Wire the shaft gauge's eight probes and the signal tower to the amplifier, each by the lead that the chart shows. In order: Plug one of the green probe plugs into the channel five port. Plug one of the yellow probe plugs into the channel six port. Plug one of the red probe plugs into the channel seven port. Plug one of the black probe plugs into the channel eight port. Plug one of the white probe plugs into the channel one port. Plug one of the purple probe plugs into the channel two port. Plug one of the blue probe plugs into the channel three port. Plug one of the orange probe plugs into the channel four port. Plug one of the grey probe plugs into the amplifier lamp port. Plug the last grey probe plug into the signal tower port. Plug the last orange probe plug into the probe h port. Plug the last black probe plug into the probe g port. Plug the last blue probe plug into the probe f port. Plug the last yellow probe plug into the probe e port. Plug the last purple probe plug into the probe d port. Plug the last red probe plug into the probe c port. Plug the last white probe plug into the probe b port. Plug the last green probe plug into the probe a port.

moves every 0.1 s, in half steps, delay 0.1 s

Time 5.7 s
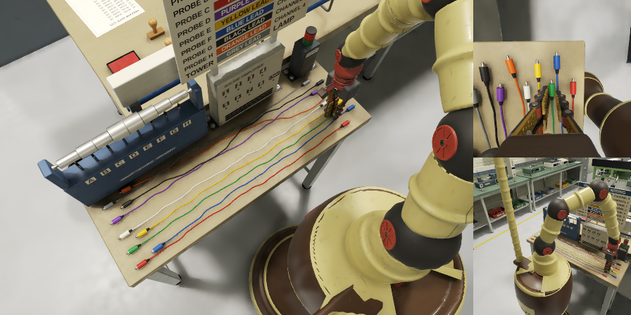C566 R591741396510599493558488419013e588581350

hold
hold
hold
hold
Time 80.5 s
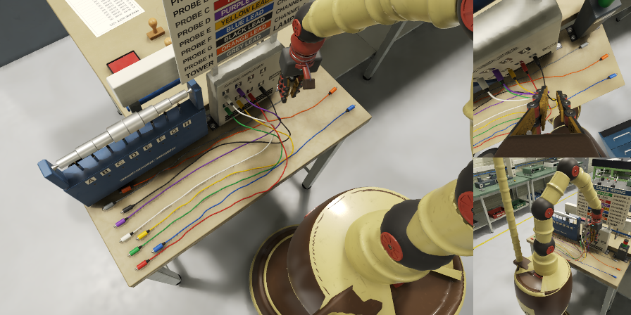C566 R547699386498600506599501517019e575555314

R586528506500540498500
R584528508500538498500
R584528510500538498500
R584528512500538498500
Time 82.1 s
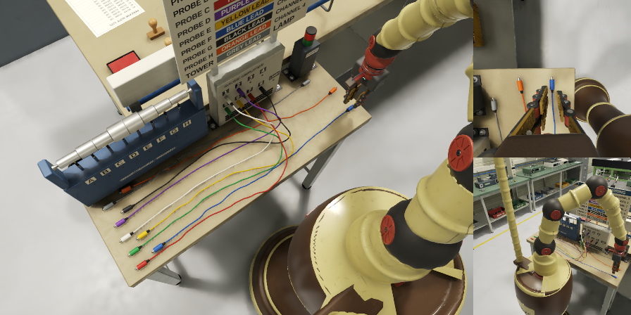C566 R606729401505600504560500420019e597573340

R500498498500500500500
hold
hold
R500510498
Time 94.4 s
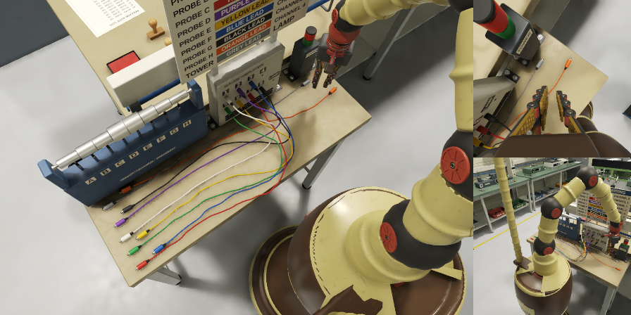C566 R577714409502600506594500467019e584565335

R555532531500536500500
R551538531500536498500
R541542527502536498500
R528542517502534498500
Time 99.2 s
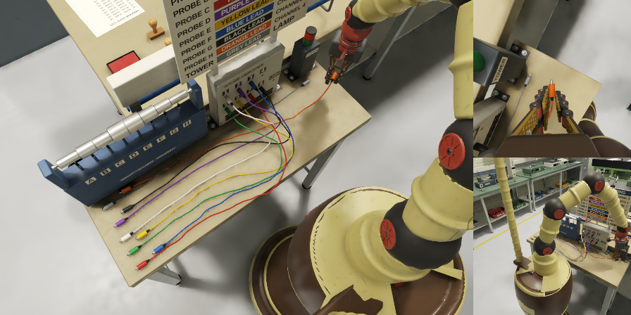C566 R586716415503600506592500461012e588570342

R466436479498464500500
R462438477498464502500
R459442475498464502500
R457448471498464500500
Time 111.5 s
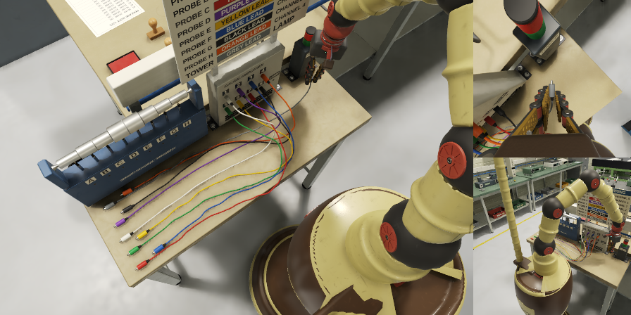C566 R568713412494600504599507491012e583569339

R485476466500466498500
R479478468500464496500
R473484469498464496500
R469494473500464496500
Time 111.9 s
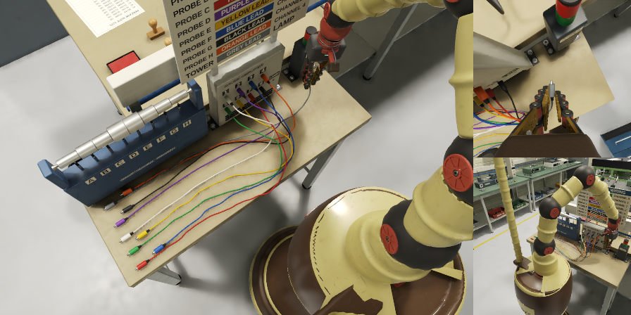C566 R564709406495600503598504518012e581564332

R464500477500464498500
R462504483500464498500
R462508491500466498500
R462514499502466498500
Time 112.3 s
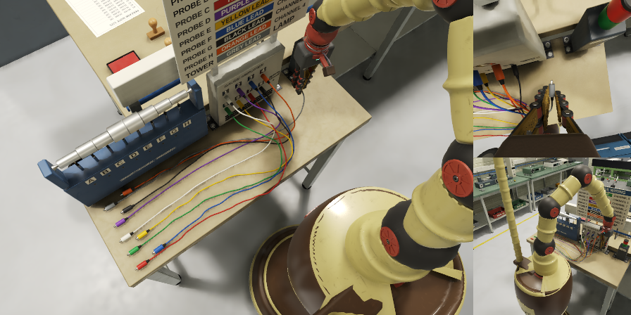C566 R556710402497600502590502544012e577564331

R464518505502470500500
R468520509502480500500
R472522511
R478522512500498500500
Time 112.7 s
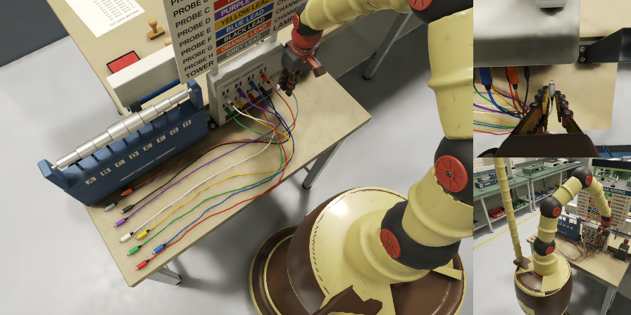C566 R548715404498600503580500560012e573567334

R484518512
R492512508
R496506504
R498502500
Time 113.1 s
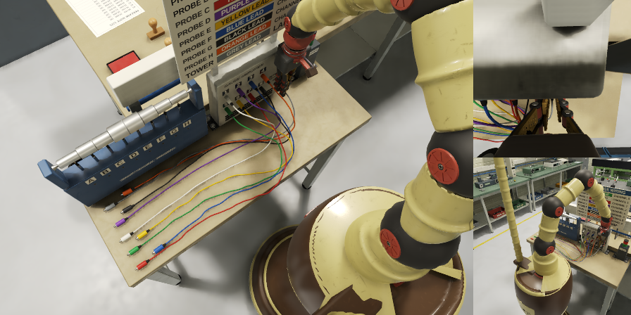C566 R545719406498600502580500560012e570571338

hold
Re496496512
hold
hold
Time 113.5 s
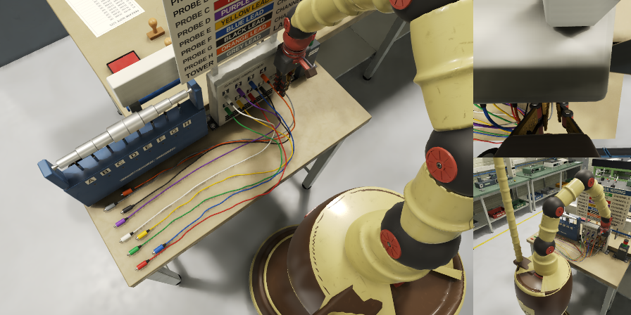C566 R545719406498600502580500560012e569571339

hold
hold
R498496504502500500500
R496494510
R496494510502500502500
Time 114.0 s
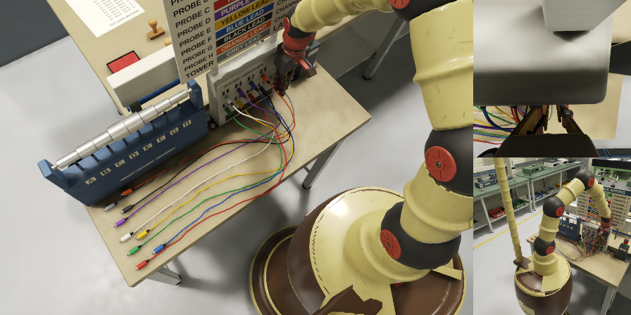C566 R545719407498600503580500560012e569571339

R496496508
R494498506
R492498508
R492498510
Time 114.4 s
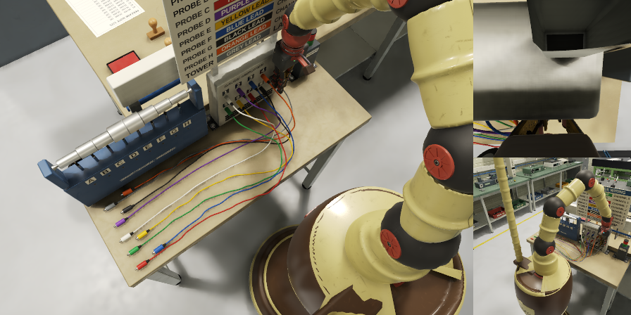C566 R543719409497600503580500560012e569572340

R490494514
R490494516
R488496518
R490496516
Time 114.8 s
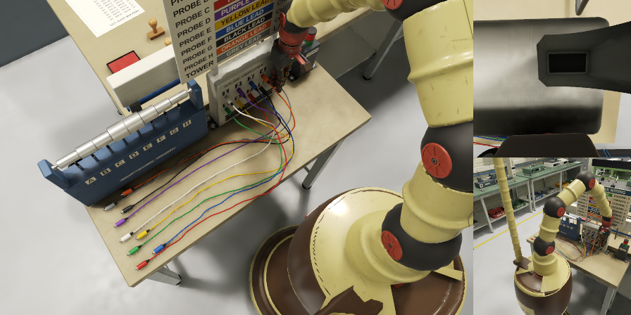C566 R542719411498600502580501560012e568573342

R494494510
R496494506
R500494502
R502494498
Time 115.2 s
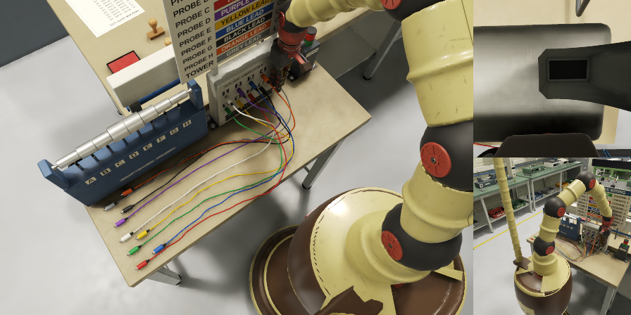C566 R542719411498600502580500560012e567574342

R504494496
R504494494
hold
hold
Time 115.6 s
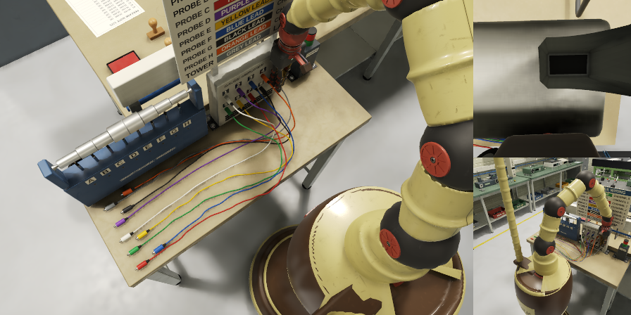C566 R542719411497600504580500560012e568573341

R504494496500500500515
R504494496500500500507
hold
hold
hold
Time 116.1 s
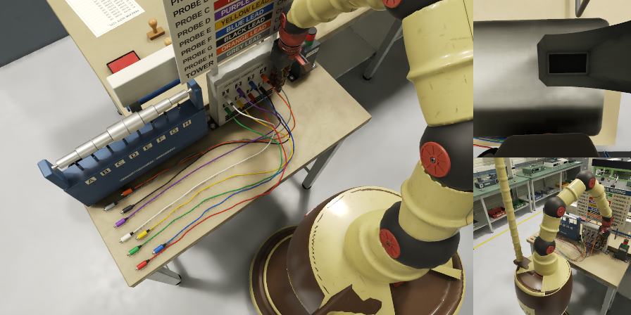C566 R542719411497600503580500560015e568573341

hold
R500488498
R500470496
R502444492
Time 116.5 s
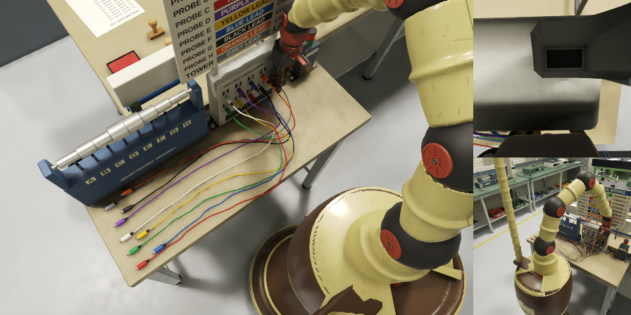C566 R543718410497600503580500560019e568572340

R504420488
R505408474500498498500
R501408456500494498500
R485424436500486500500
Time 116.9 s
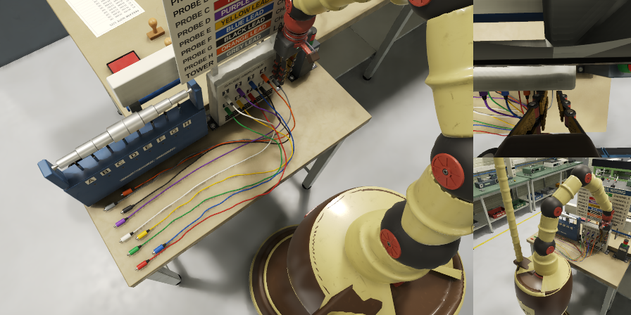C566 R543703408497600504579500561019e571564331

R466448419500478500500
R448474411498474498500
R436488415498474498500
R428494418498472500500
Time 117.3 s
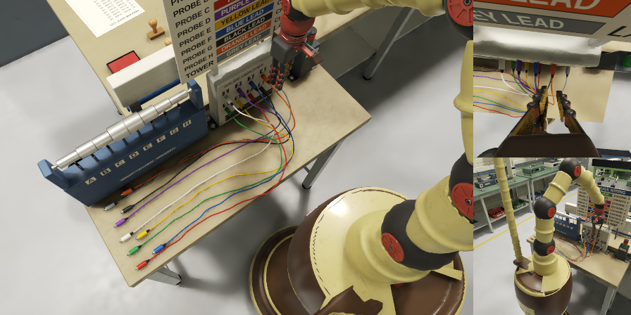C566 R536692391497600505570499572019e572555316

R424498420500472502500
R422500422500472502500
R420502424498472502500
R420506426498472502500
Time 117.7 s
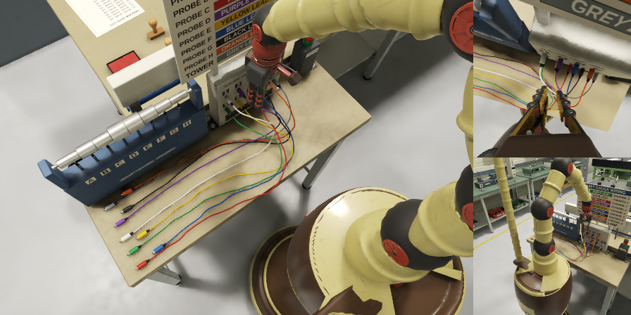C566 R520691374497600505554498584019e568553307

R418508428498474502500
R418510430498474502500
R417512432500472502500
R415516434500472502500
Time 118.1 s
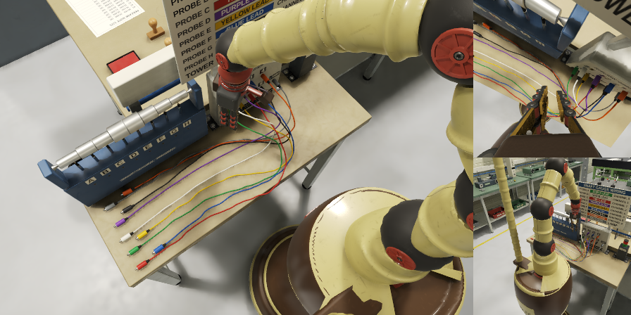C566 R501693359496600504536498593019e561554303

R415518434498472502500
R413520436498472502500
R413524440500472502500
R413526442500472502500
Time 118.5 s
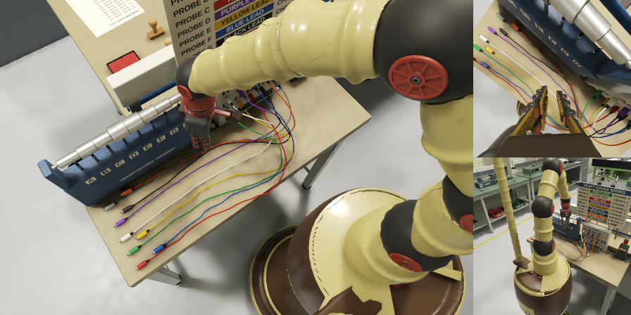C566 R482697345496600503515497599019e551557301

R413530442498472504500
R413532444498472504500
R413532448500472504500
R409534452500472502500
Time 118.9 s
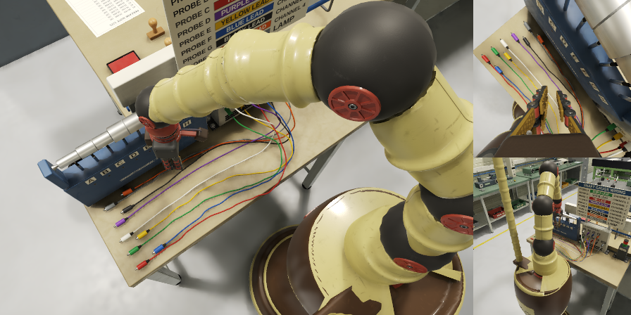C566 R463704332495600502495497600019e537564299

R409536454500474502500
R407536458500474504500
R405534462500472504500
R405536466500472504500
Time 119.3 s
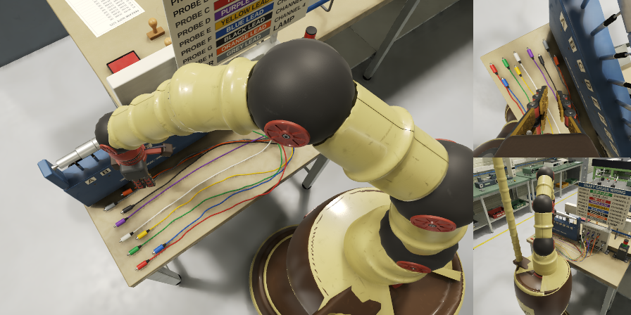C566 R442712323494600502475497597019e522573297

R405542472500472504500
R416546480500472502500
R438552489500472502500
R460548493500478504500
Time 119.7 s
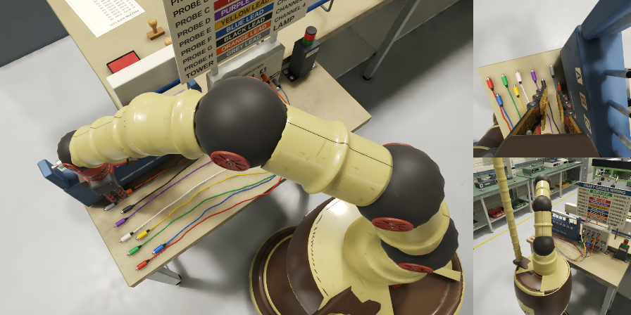C566 R422721317494600501455497589019e508587296

R482538498500486504500
R496522498500492504500
R502508500
hold
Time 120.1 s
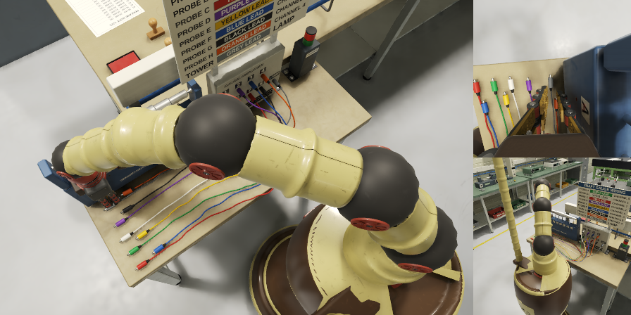C566 R416730316493600500445496583019e502595296

hold
hold
hold
hold
R506496500
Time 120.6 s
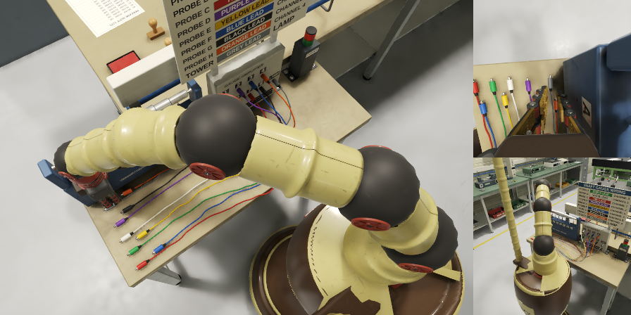C566 R416730316492600500444496583019e502595296

hold
hold
hold
R500504496
R498512494504500500500
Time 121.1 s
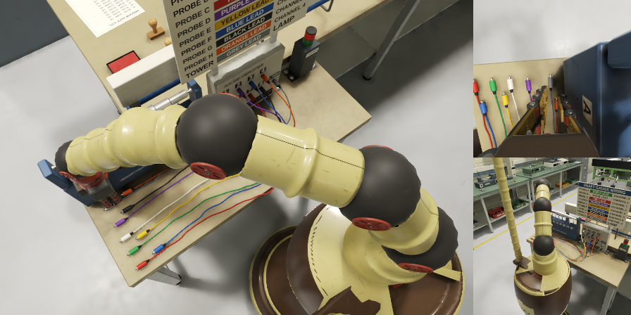C566 R416730316492600500444496583019e502595296

R496520492506500500500
R496524492508498500500
R498526494
R500524496
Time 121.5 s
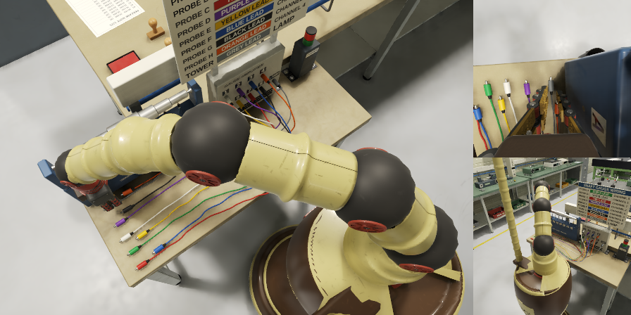C566 R415735314492600504444493582019e500598295

R500520500
R500514500
R502508500
R502504500
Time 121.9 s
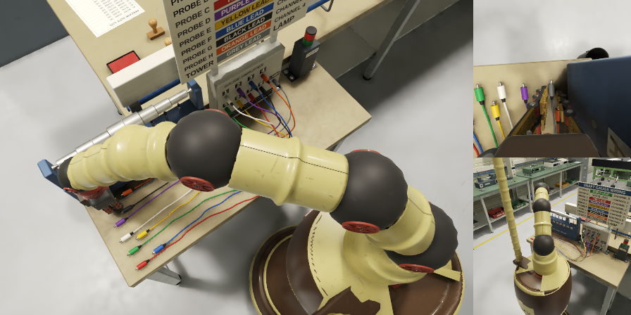C566 R414740314493600504444492582019e498602295

R502500500
hold
R502498500502500500481
hold
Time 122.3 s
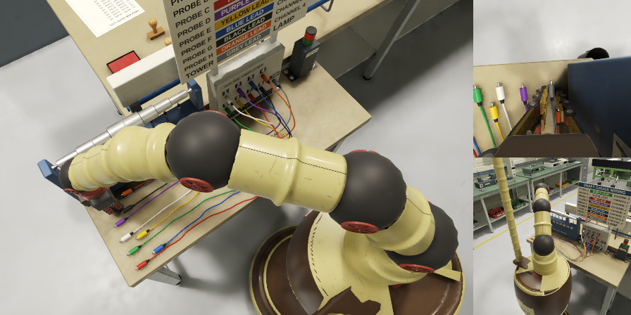C566 R414741314492600504444492582019e498603295

hold
hold
hold
hold
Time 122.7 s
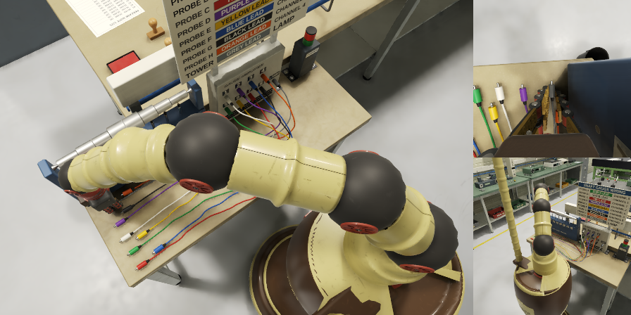C566 R414741314493600505444492582013e498603294

hold
hold
hold
hold
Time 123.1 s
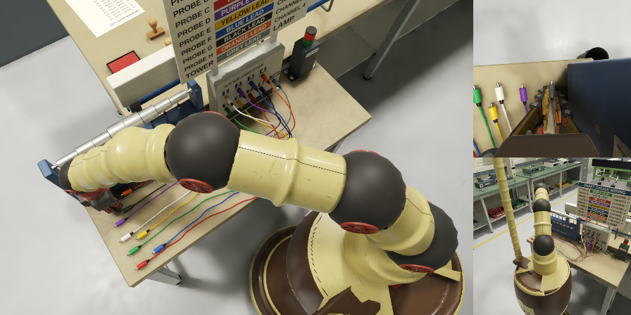C566 R414741314492600505444492582012e498603294

R506478498500502500500
R510456498500504500500
R518430498500510500500
R528414499498516500500
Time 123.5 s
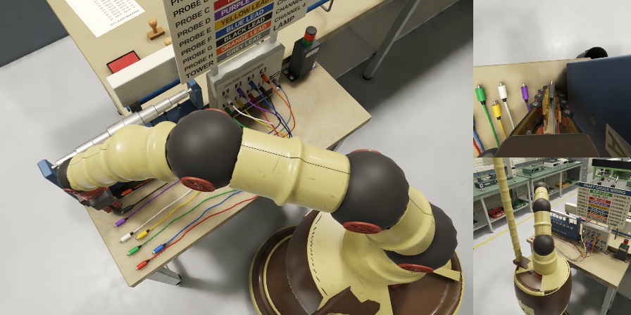C566 R415737314492600505445491583012e499600294

R540404501498520500500
R552402505498520498500
R562406509498520498500
R570412514498520496500
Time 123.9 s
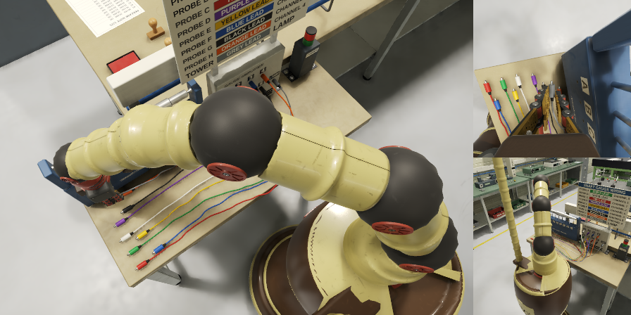C566 R423718314492600505457492590012e510584293

R578422520498520496500
R581428526500520498500
R589438532500520498500
R593448538498520496500
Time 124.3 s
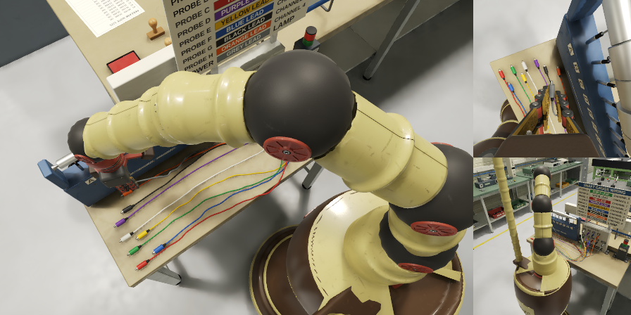C566 R439701319493600505471493595012e525569293

R597460544498520496500
R597468546498520496500
R599474548500522498500
R599478552500522498500
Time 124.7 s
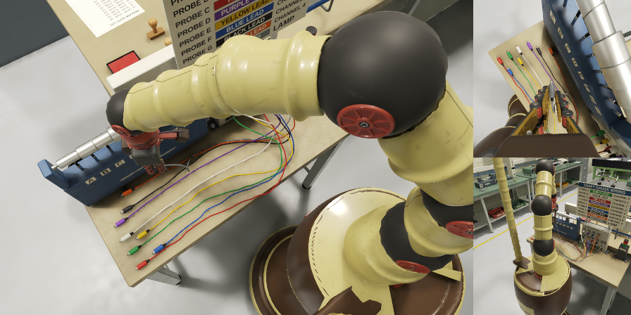C566 R459692328495600505485495599012e541560294

R597484554500520498500
R595488556500520498500
R595492558498520498500e538484515
R597492558498520498500
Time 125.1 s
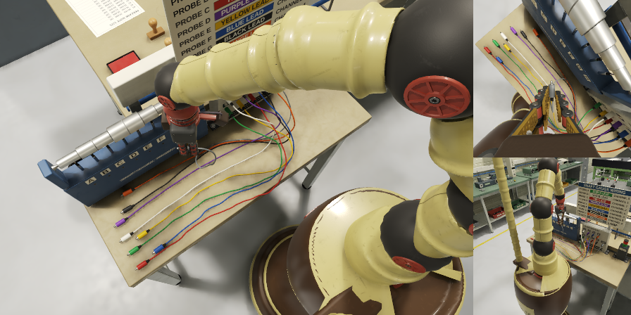C566 R479689339495600505501495600012e554554296

R595494560500520498500
R595498560500520496500
R593498562500520498500
R593498564500522498500
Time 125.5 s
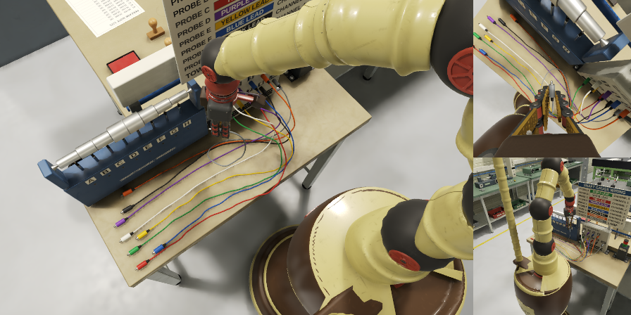C566 R499689352496600504516497599012e563551298

R591496566500522498500
R589498568500520498500
R588500570502520498500
R586502570502520498500
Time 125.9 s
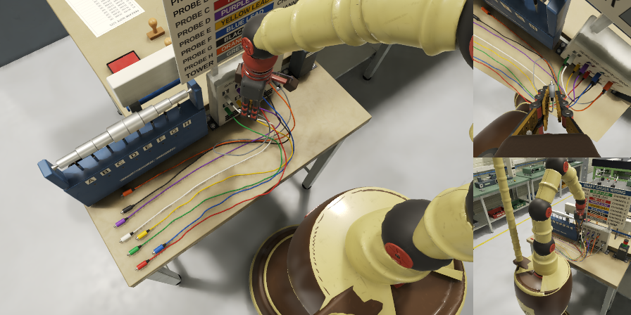C566 R519689367497600503531498595012e570551302

R586504572500520498500
R584506574500520498500
R582510576500520498500
R582512576500520498500
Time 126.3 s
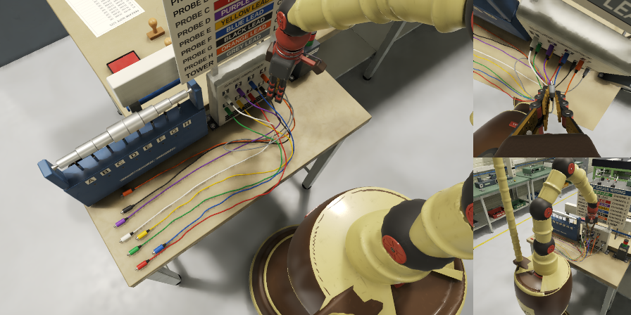C566 R537690382497600503545499589012e574552309

R580516576502520498500
R578520576502520498500
R574526576500520500500
R572530576500520500500
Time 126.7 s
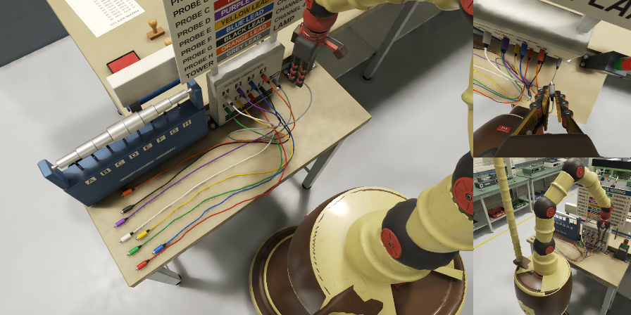C566 R554694399498600502558499581012e578556321

R570536576502520498500
R568540576502520498500
R562548573502520500500
R554556571502520500500
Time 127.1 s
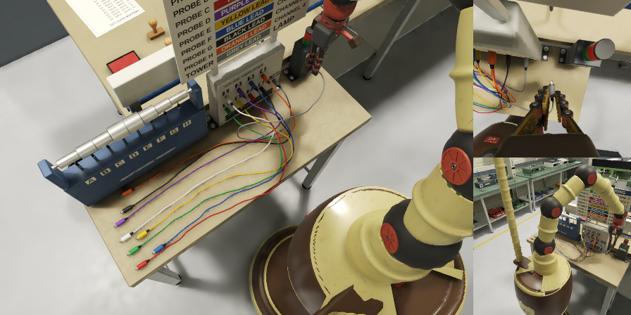C566 R569702416498600502570500572012e583564336

R539560559502518500500
R523556545502516498500
R507542526502510498500
R500528512
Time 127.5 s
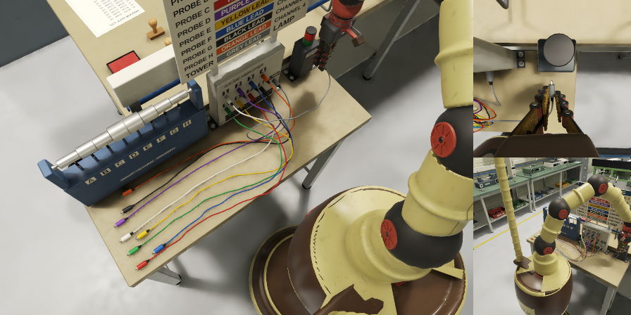C566 R578715429498600501579501562012e586576349

R498512504
hold
R500498498
hold
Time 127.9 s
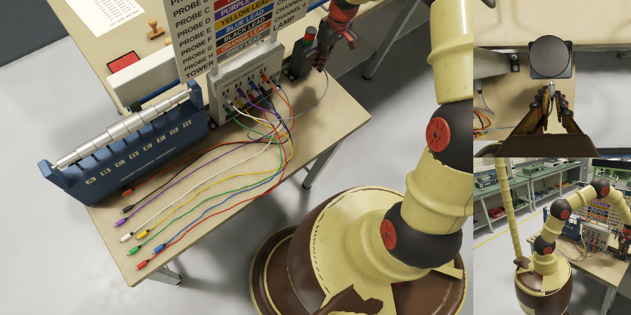C566 R578719431498600502580500560012e586579352

hold
hold
R498496496
hold
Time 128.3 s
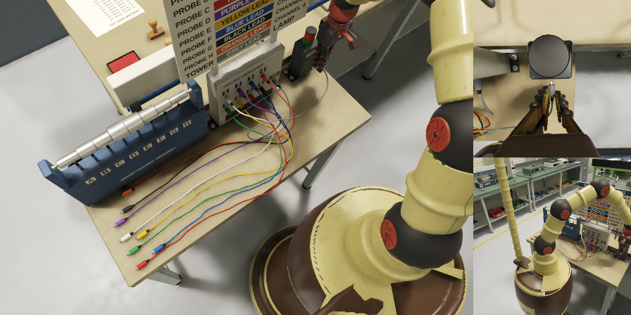C566 R578719431498600502580500560012e586579352

R498496496
hold
hold
R498496500502500500500
R496496504
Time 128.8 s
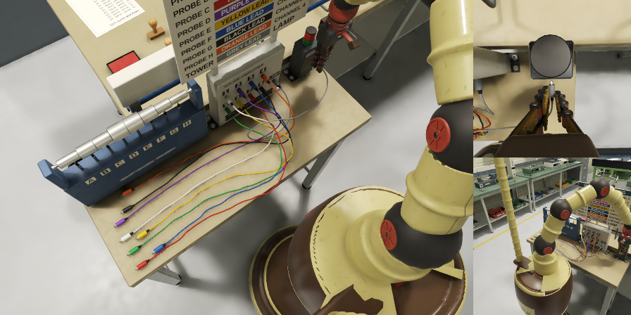C566 R578719431498600502580500560012e585579352

R496496504502500502500
R496496504
R494494506
R492494508
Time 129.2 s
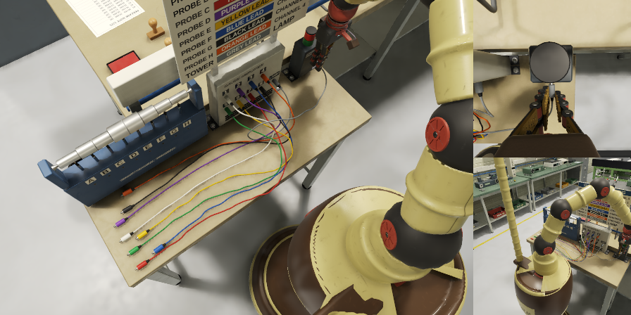C566 R577719433497600503580500560012e585579353

R490496510
R490496512
R488496514502500500500
R488496516
